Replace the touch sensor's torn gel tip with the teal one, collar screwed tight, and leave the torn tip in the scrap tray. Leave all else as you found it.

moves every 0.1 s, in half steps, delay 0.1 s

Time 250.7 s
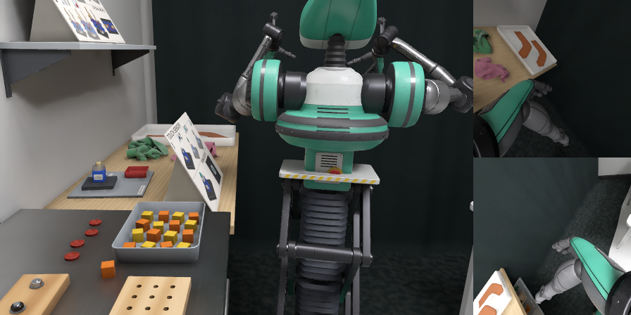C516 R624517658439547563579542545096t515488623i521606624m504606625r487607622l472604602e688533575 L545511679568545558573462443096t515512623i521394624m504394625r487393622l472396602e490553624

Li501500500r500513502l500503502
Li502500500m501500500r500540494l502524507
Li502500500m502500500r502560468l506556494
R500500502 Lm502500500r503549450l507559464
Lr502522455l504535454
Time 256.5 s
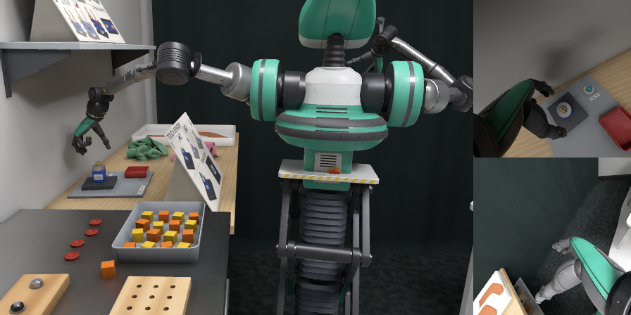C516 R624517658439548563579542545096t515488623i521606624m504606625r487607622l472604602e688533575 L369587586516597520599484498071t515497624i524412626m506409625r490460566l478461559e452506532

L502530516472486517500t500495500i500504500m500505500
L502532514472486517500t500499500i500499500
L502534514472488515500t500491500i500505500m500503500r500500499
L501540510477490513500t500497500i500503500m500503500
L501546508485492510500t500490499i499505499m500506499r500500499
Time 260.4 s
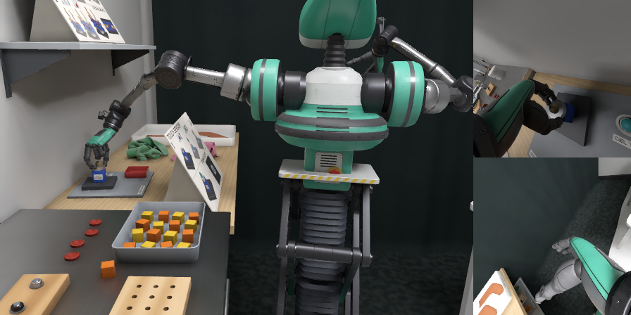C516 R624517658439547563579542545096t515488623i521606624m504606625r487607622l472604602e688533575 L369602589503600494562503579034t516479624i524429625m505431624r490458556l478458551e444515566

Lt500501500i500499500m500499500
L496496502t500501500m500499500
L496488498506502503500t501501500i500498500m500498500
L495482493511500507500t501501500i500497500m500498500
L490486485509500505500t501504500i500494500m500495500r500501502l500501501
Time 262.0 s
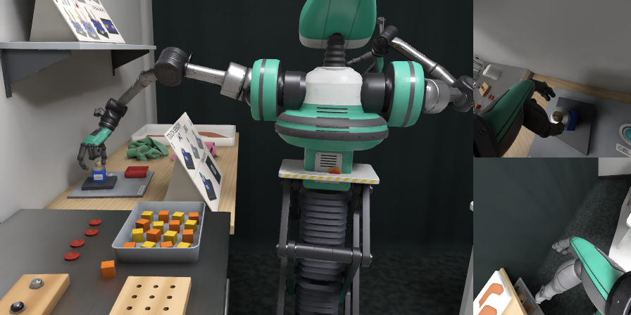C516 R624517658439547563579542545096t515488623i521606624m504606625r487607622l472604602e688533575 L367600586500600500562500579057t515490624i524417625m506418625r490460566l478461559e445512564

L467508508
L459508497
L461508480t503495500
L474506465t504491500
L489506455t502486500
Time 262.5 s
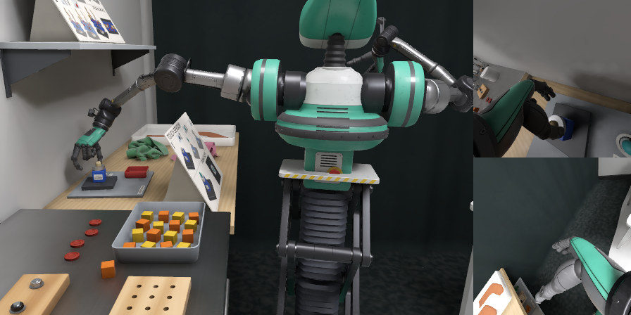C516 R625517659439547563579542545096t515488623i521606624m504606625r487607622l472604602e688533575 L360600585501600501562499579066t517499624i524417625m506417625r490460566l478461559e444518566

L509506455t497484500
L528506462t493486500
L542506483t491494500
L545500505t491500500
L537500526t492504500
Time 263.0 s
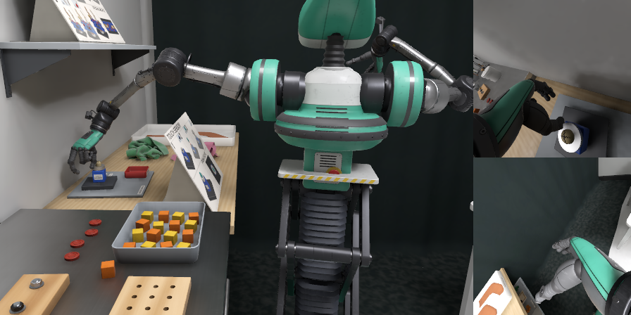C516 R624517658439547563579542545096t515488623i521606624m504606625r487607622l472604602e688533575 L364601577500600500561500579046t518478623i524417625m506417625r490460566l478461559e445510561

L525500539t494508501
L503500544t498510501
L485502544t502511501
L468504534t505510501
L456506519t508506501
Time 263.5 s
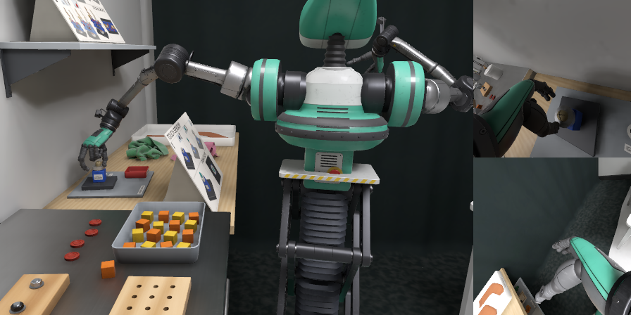C516 R624517658439547563579542545096t515488623i521606624m504606625r487607622l472604602e688533575 L367600585500600499562500579057t506489624i524417625m506417625r490460566l478461559e445513564

L454506502t511501501
L460506483t511497501
L474506467t509494501
L489506457t507489501
L509506457t501485500
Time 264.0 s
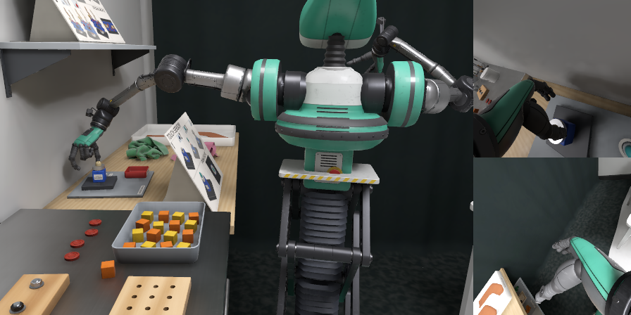C516 R624517659439547563579542545096t515488623i521606624m504606625r487607622l472604602e688533575 L359600583501600501562499579069t522501624i524417625m506417625r490460566l478461559e444517566

L526506463t494483500
L540506479t488486500
L546506500t487496501
L537502524t490503501
L525504539t490508501
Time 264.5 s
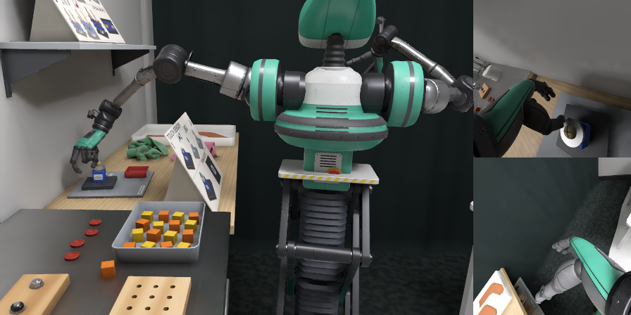C516 R624517658439547563579542545096t515488623i521606624m504606625r487607622l472604602e688533575 L366600577500600500561500579044t520477623i524417625m506417625r490460566l478461559e446508561

L506504548t494512501
L487506546t499513501
L468506536t503512501
L458506521t507508501
L456508501t509504501
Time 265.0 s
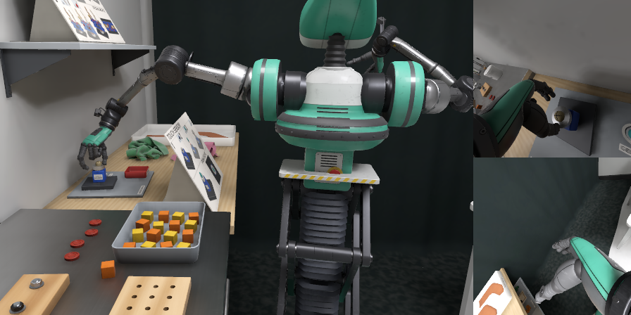C516 R624517658439547563579542545096t515488623i521606624m504606625r487607622l472604602e688533575 L365599586500600500562500579059t506491624i524417625m506417625r490460566l478461559e445514566

L460508483t510500501
L474506467t510496501
L487506457t509489501
L505506455t503484500
L521506461t497481500
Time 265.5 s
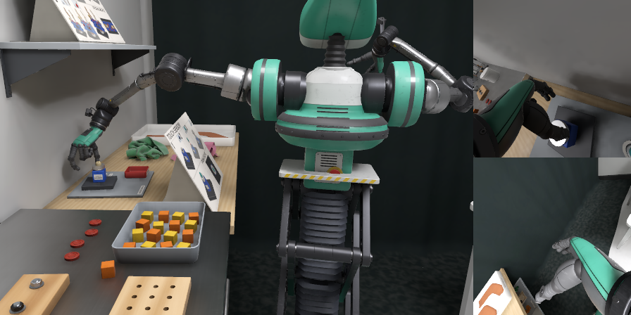C516 R624517659439547563579542545096t515488623i521606624m504606625r487607622l472604602e688533575 L359599581501600501562499579071t527504624i524417625m506417625r490460566l478461559e444515565

L537506475t491481500
L548506494t486487501
L541504521t489499501
L527504539t487506501
L506506550t487512501
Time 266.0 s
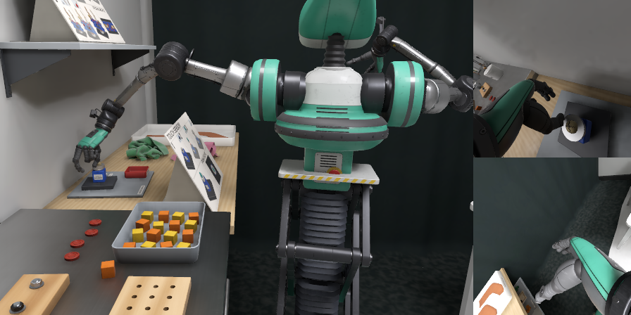C516 R624517658439547563579542545096t515488623i521606624m504606625r487607622l472604602e688533575 L368599578500600500561500579041t519473622i524417625m506417625r490460566l478461559e446507561

L488506548t493515501
L470506538t500515502
L458506521t503511501
L456504499t506507501
L460504483t509502501
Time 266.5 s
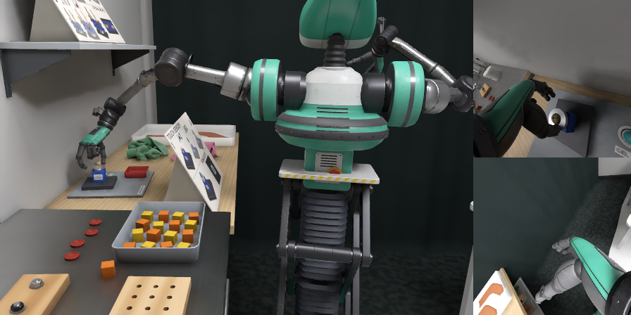C516 R624517658439547563579542545096t515488623i521606624m504606625r487607622l472604602e688533575 L363599587501600500562500579062t505494623i524417625m506417625r490460566l478461559e444516567

L472504467t511496502
L487502457t509490501
L505504455t502485501
L523502459t496482501
L539502475t489482501
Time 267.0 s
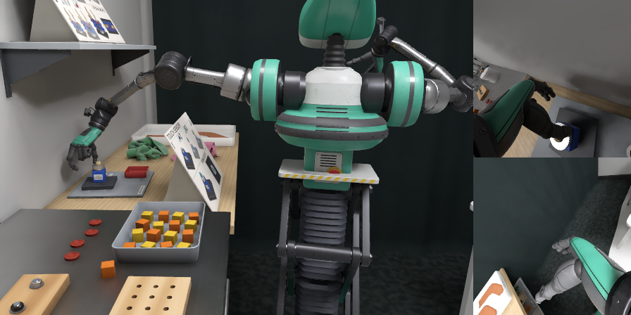C516 R624517659439548563579542545096t515488623i521606624m504606625r487607622l472604602e688533575 L360599580500600501561499579066t532498624i524417625m506417625r490460566l478461559e445512564

L548506494t482490500
L539504524t489499499
L527502537t491504500
L510496533t495506500
L501492526t499507500
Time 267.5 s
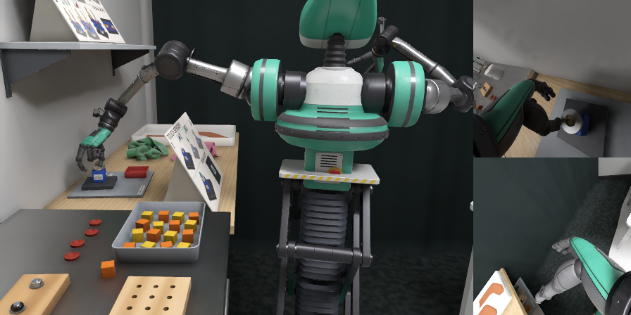C516 R624517659439547563579542545096t515488623i521606624m504606625r487607622l472604602e688533575 L369599581500600500562500579049t510481624i524417625m506417625r490460566l478461559e446507562

L498494534494500497500t501507500
L500502546489500493500t504504501
L500514536t504502501
L500520516
L498516502t502500500
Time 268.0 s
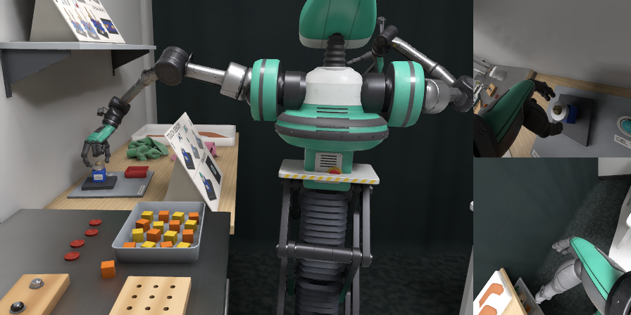C516 R624517659439548563579542545096t515488623i521606624m504606625r487607622l472604602e688533575 L369599589503600495562502579057t514489624i524417625m506417625r490460566l478461559e445513567

L500510500
hold
hold
L498500502
hold
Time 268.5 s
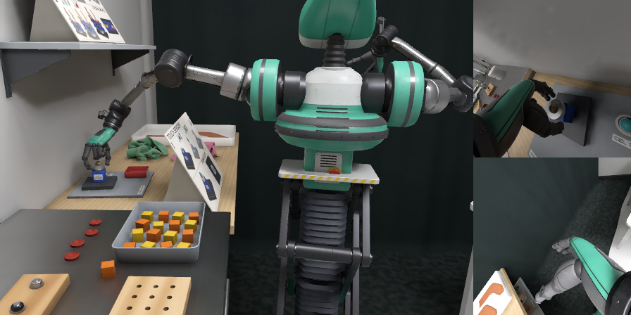C516 R624517658439547563579542545096t515488623i521606624m504606625r487607622l472604602e688533575 L369601589503600495562502579057t515489624i524417625m506417625r490460566l478461559e445514567

hold
hold
L498500500500498500500t500494500i500506500m500505500
Lt500489500i500511500m500511500
Lt500488500i500512500m500512500
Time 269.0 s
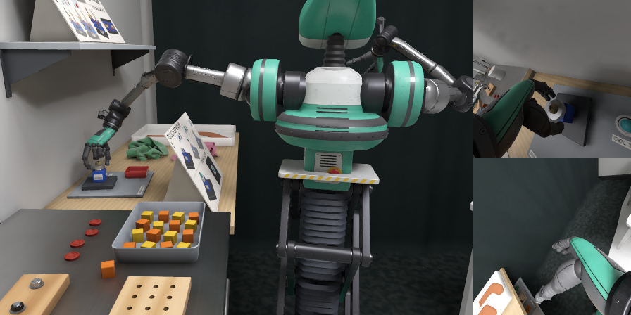C516 R624517658439547563579542545096t515488623i521606624m504606625r487607622l472604602e688533575 L369601589503600495561502579050t515486624i524421625m506420625r490460566l478461559e445514568

L498502502500502500500t500489500i500512500m500512500
Lt500499500i500500499m500500499
L500502500t501491498i499502499m500502498r500500498l501500499
Lt502484496i499504498m500504497r500500497l501500497
Lt501484496i499507499m500506498r500500497
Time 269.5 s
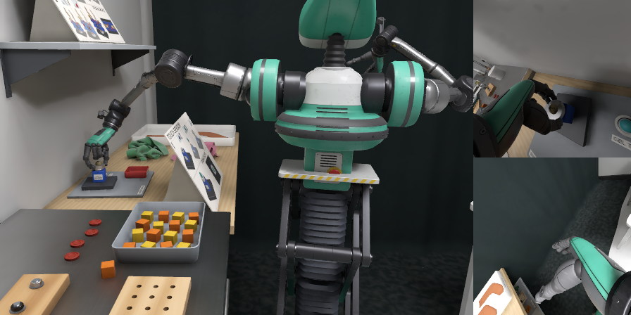C516 R624517658439547563579542545096t515488623i521606624m504606625r487607622l472604602e688533575 L369601589503600495562502579038t515480625i524427625m506427625r490460565l479461558e445514567

L498500500t501483496i499509498m500509498r500500497l501500497
L498498500r500500497
L498492500r500500497l500500498
L498486500i499509499r500500497l500500498
L498478500
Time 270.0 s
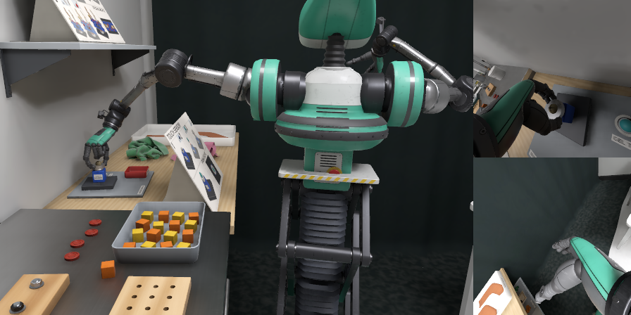C516 R624517658439547563579542545096t515488623i521606624m504606625r487607622l472604602e688533575 L369600589503600495562502579037t515479624i524428625m506428625r490460560l479460554e445513567

L500472502r500499498l500499498
L500468502
L502468502
L512474503r499499499l500499499e508472497
L529480503
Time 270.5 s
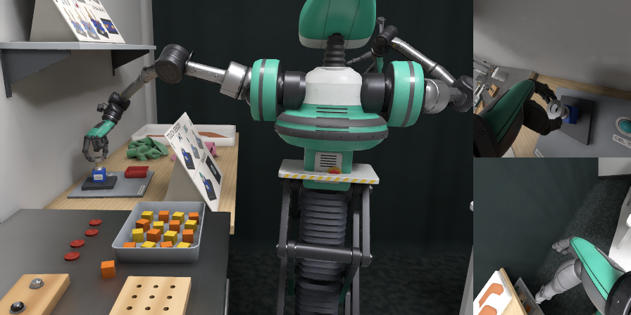C516 R624517658439547563579542545096t515488623i521606624m504606625r487607622l472604602e688533575 L369593589503600495562502579036t515479624i524428626m506428625r490459558l479459552e446508565

L553490504
L575498505r500499499l500499499
L589508505
L591520505
L575550505
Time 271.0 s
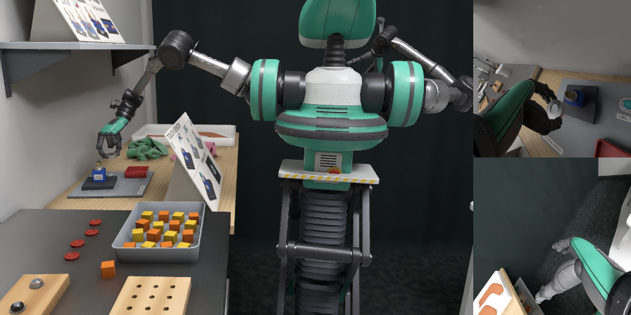C516 R624517658439547563579542545096t515488623i521606624m504606625r487607622l472604602e688533575 L386592590502600495562503578036t515479624i524428626m506428625r490458556l478458551e451496561

L553576504
L536590502
L524588501
L514570502
L508552501
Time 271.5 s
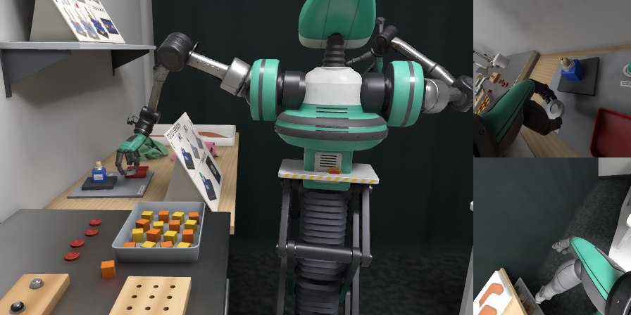C516 R624517659439548563579542545096t515488623i521606624m504606625r487607622l472604602e688533575 L398611591503600495562502578036t515479624i524428626m507428625r490458556l478458551e448504566

L502536502
L500526500
L498514500
hold
hold
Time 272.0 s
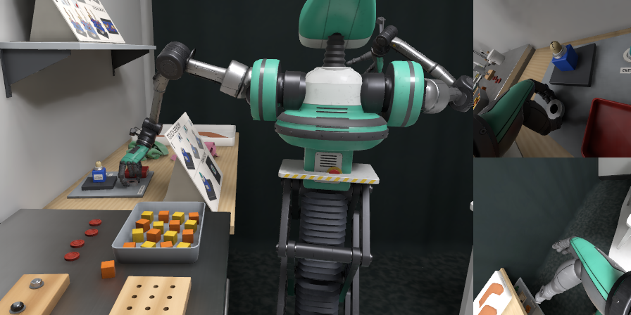C516 R624517658439548563579542545096t515488623i521606624m504606625r487607622l472604602e688533575 L398618591503600495562502578036t515479624i524428626m506428625r490458556l478458551e446508567

hold
Lt500492499i499504499m500504499
L500498502t500501500i500501500m500501500
Li500499500m500499500
L498496502t500501500i500498500m500498500
L498486500t500501500i500497500m500497500
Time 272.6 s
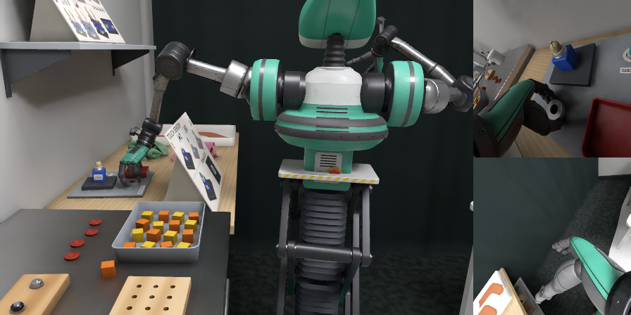C516 R624517658439548563579542545096t515488623i521606624m504606625r487607622l472604602e688533575 L399618591503600495562502578040t515482624i524427626m507426625r490458556l478458551e446508567

L498470500t500502500i500497500m500497500
L494444501i500496500r500501501l500501501
L488422499r500502503l501503503
L476408499502500502500i500499500m500499500r500501506l501502505
L462408499l500501503
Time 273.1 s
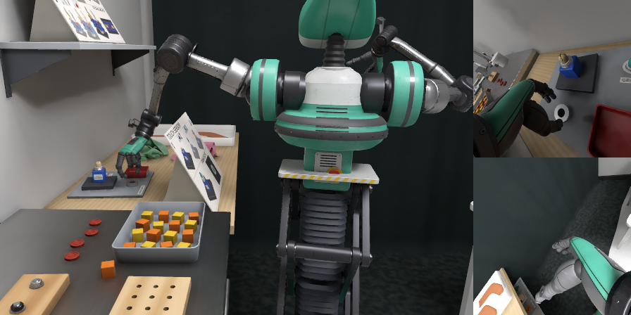C516 R624517659439548563579542545096t515488623i521606624m504606625r487607622l472604602e688533575 L397605591502600495562502579046t515484624i524422626m507423625r490460558l478460553e450498563

L433436498504500502500r500500503l500499504
L407468495504500502500r500500502l500500503
L397494494504500502500r500500502l500500502
L403502498r500500502l500500501
L429504496502500502500r500500502l501500501
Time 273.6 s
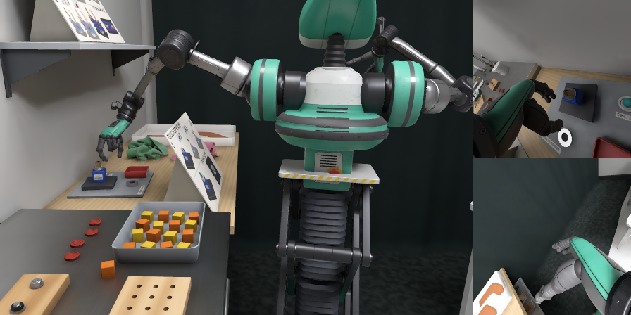C516 R624517658439547563579542545096t515488623i521606624m504606625r487607622l472604602e688533575 L377593590501600499562500579046t515484624i524422626m507422625r490460564l478460558e448503563

L455502497r500500502
L480500500
Ll500501501
L498502500500500502500
hold
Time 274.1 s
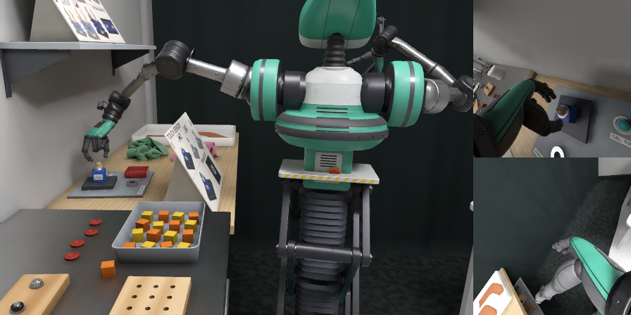C516 R624517658439547563579542545096t515488623i521606624m504606625r487607622l472604602e688533575 L369594589501600500562500579046t515484624i524422626m507422625r490460566l479461559e446507565

hold
hold
L500514500t500497500i500503500m500503500
L498528500t500495500i500506500m500505500
L498532502i500506500m500505500
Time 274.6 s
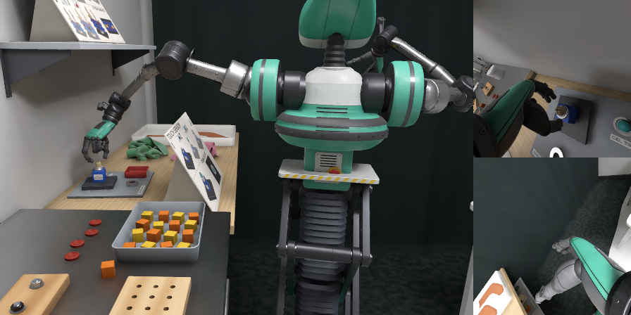C516 R624517658439547563579542545096t515488623i521606624m504606625r487607622l472604602e688533575 L369596589500600500562500579041t515481624i524425626m507425625r490460566l479461560e446508565

L498526502t500496500i500506500m500505500
L500518502t500496500i500506500m500505500
L500510500t500496500i500506500m500505500
Lt500496500i500506500m500505500
Lt500496500i500506500m500505500
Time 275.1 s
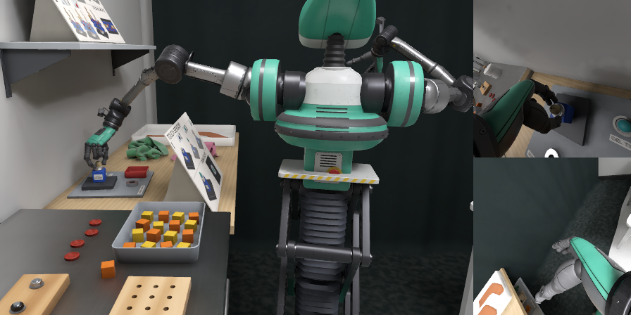C516 R624517658439547563579542545096t515488623i521606624m504606625r487607622l472604602e688533575 L369600589500600500562500579026t515475624i524435626m507433625r490460566l479461560e446510566

Lt500496500i500506500m500505500
Lt500496500i500506500m500505500
Lt500495500i500506500m500505500
Lt500495500i500501499m500505500
Lt500501500m500505500
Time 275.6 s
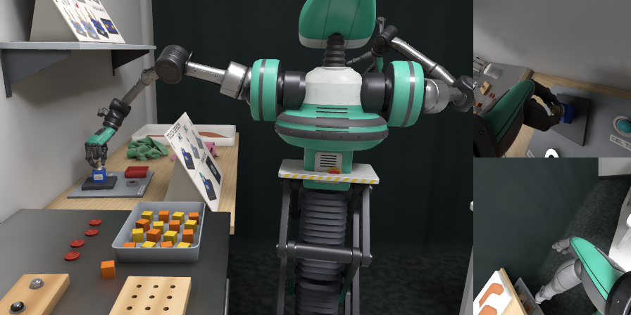C516 R624517658439547563579542545096t515488623i521606624m504606625r487607622l472604602e688533575 L369600589500600500562500579015t515471625i524441626m507440626r490460566l479461560e446510566

Lt500495499i499505499m500502499
L498496502t500491497i499508498m499504497r500500497l501499498
L500490502
L500482502r500500497l501500497
L503478506t501491498r500500497l500500498
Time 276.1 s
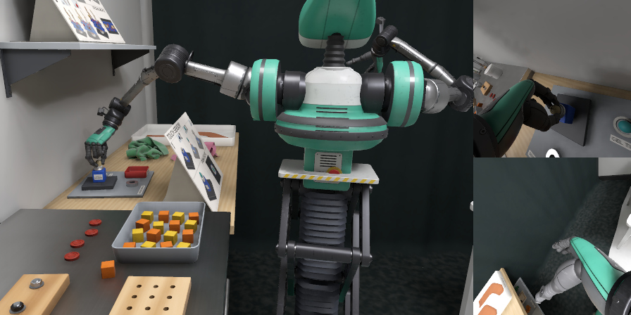C516 R624517658439548563579542545096t515488623i521606624m504606625r487607622l472604602e688533575 L369598589500600500562500579013t514470624i525443626m506441625r490460563l479460557e446509566

L519476526t502492498i498506498r500500497l500500498
L540482550t502491498r500500497l500500498
L559494573i498507498r500500497l500499498
L569504586t503490498l500499498
L573516592500500500500t503489497i498508497r500499498l500499498
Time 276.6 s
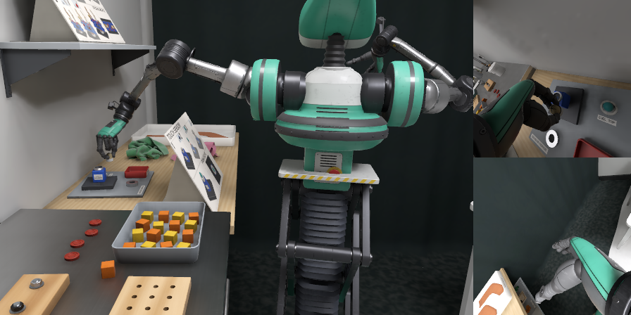C516 R624517658439548563579542545096t515488623i521606624m504606625r487607622l472604602e688533575 L380595603500600500562500579012t514470624i524443626m506442624r490460559l478459554e447507567

L571526588t503488497m500503499r500499498l500499498
L559542573i498509497l500499498
L545550555r500499499
L531542537
L519528522
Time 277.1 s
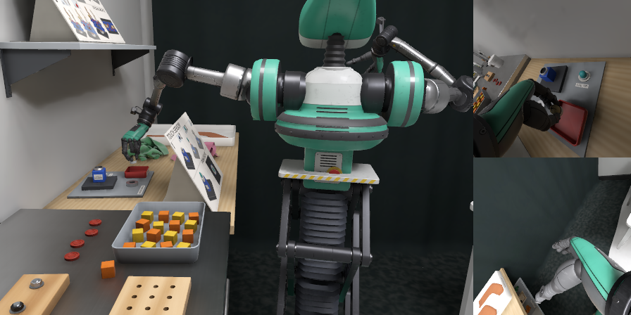C516 R624517659439548563579542545096t515488623i521606624m504606625r487607622l472604602e688533575 L395604619500600499562500579012t515470624i525443626m506442625r490458557l478458551e445516573

L507512511r499499499
hold
hold
hold
Lm500502500r500499500
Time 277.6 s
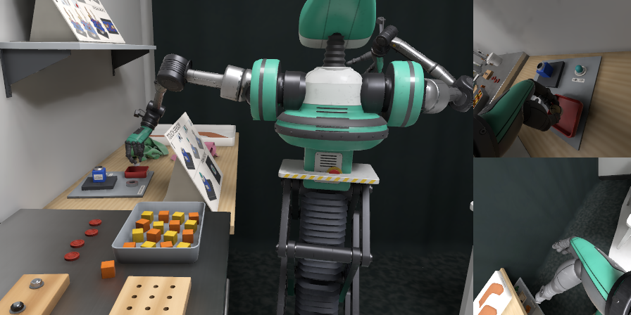C516 R624517658439547563579542545096t515488623i521606624m504606625r487607622l472604602e688533575 L396606621500600500562500579012t515470624i525443626m506442625r490458556l478458551e445518574

hold
hold
L500516502
L502532502i497510496
L502540502
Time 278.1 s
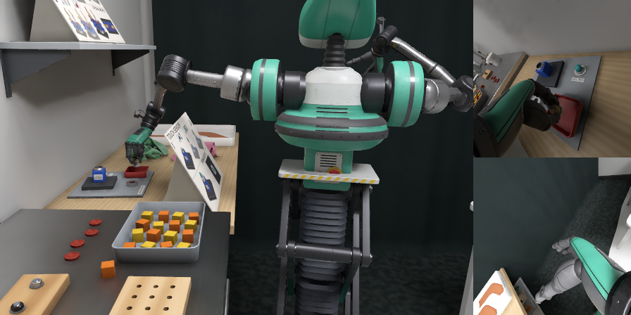C516 R624517658439547563579542545096t515488623i521606624m504606625r487607622l472604602e688533575 L396609621500600500562500579012t515469624i524443626m506442625r490457556l478458551e445520574

L500536502
L500528502
L500520500
L500510500
hold
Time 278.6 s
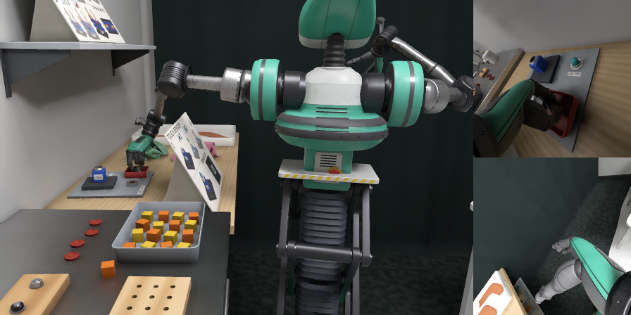C516 R624517658439547563579542545096t515488623i521606624m504606625r487607622l472604602e688533575 L396615621500600500562500579012t515470624i524443626m506442625r490457556l478458551e445523576

hold
Lt501494499i499505499m500501500
L498500502t500501500i500501500m500501500
L498498502i500499500m500499500
L498498500t500501500i500498500m500498500
L498490500t500501500i500498500m500497500
